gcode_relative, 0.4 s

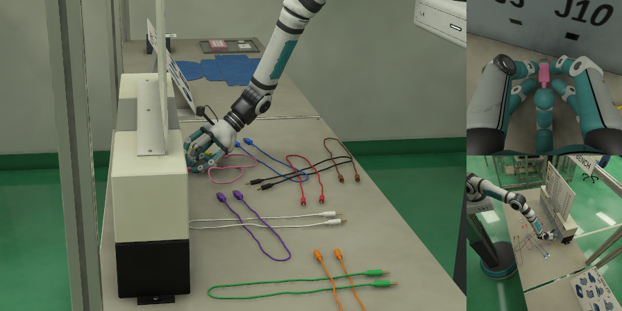R 693 -267 17, 73 22 -65, -34 -71 -62, 27, tips 0 -24 146, 23 -8 147, 11 15 146, 13 -17 93, -18 -7 147. Base. Camera 830 1535 716, -13 -93 -35, -99 14 0

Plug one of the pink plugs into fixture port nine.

G91 G1 X0.7 Y-0.1 Z-0.6 A0.0 B0.0 C0.0 S19.9
M100 (middle) -1.1 -5.0 -3.2
M100 (little) 8.5 0.4 -7.1
